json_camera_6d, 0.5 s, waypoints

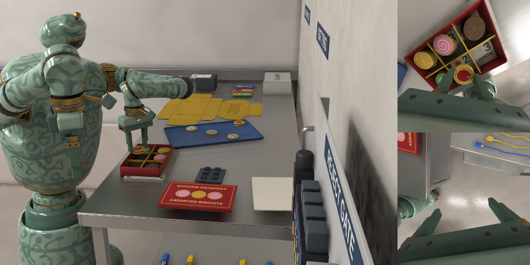R -266 63 944, 3 93 36, 26 34 -90, 110. L -216 51 1532, 3 94 35, -82 23 -53, 46. Base. Camera 651, -3 -94 -35
{"right": {"position": [-0.266, 0.063, 0.944], "rotation": [0.964, -0.124, 0.234, 0.263, 0.337, -0.904], "gripper": 0.110}, "left": {"position": [-0.216, 0.051, 1.532], "rotation": [0.577, 0.268, -0.771, -0.816, 0.229, -0.531], "gripper": 0.046}, "base": [0.000, 0.000, 0.000]}

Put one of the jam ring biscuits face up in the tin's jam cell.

{"right": {"position": [-0.266, 0.063, 0.944], "rotation": [0.964, -0.125, 0.234, 0.263, 0.337, -0.904], "gripper": 0.110}, "left": {"position": [-0.215, 0.081, 1.543], "rotation": [0.576, 0.268, -0.772, -0.817, 0.227, -0.531], "gripper": 0.044}, "base": [0.000, 0.000, 0.000]}
